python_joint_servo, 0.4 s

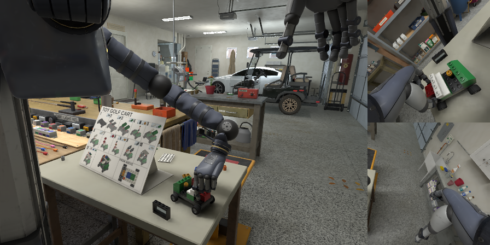R joints -2 116 12 130 87 -55 53, 442 -316 484, 0 0 -100, 100 0 0, 96, tips 15 -12 123, 21 106 124, 4 106 125, -13 107 122, -28 104 102. L joints 54 2 -93 54 100 -76 -109, 398 -49 59, 0 0 -100, 91 42 0, 27, tips 15 -17 124, 15 -76 125, 6 -43 73, -10 -41 63, -22 -40 57. Torso joints 925. Base. Camera 83 -595 458, 39 89 -25, 92 -40 1
right.servo_j([-0.039, 2.023, 0.213, 2.273, 1.516, -0.955, 0.924])
right.gripper.move(0.096)
right.move_thumb(0.015, -0.012, 0.123)
right.move_index(0.021, 0.106, 0.124)
right.move_middle(0.004, 0.106, 0.125)
right.move_ring(-0.013, 0.107, 0.122)
right.move_little(-0.028, 0.104, 0.102)
left.servo_j([0.949, 0.030, -1.615, 0.945, 1.740, -1.318, -1.894])
left.gripper.move(0.027)
left.move_thumb(0.015, -0.017, 0.124)
left.move_index(0.015, -0.076, 0.125)
left.move_middle(0.006, -0.043, 0.073)
left.move_ring(-0.010, -0.041, 0.063)
left.move_little(-0.022, -0.040, 0.057)
torso.move(0.925)
base.move(0.000, 0.000, 0.000)

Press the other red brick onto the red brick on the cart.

left.servo_j([0.957, 0.041, -1.611, 0.972, 1.740, -1.323, -1.877])
left.move_ring(-0.010, -0.041, 0.066)
left.move_little(-0.021, -0.039, 0.059)
